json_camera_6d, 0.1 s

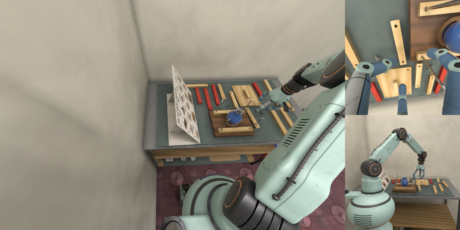R 545 -46 732, -10 48 87, -84 -51 18, 75, tips 0 -21 147, 50 29 146, -50 29 146. Base. Camera 737, 0 -54 -84
{"arm": {"position": [0.545, -0.046, 0.732], "rotation": [-0.528, 0.715, -0.458, -0.843, -0.505, 0.184], "gripper": 0.075, "thumb": [0.000, -0.021, 0.147], "index": [0.050, 0.029, 0.146], "middle": [-0.050, 0.029, 0.146]}, "base": [0.000, 0.000, 0.000]}

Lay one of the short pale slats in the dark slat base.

{"arm": {"position": [0.547, -0.027, 0.764], "rotation": [-0.219, 0.823, -0.525, -0.968, -0.250, 0.012], "gripper": 0.075, "thumb": [0.000, -0.021, 0.147], "index": [0.051, 0.029, 0.146], "middle": [-0.050, 0.029, 0.147]}, "base": [0.000, 0.000, 0.000]}
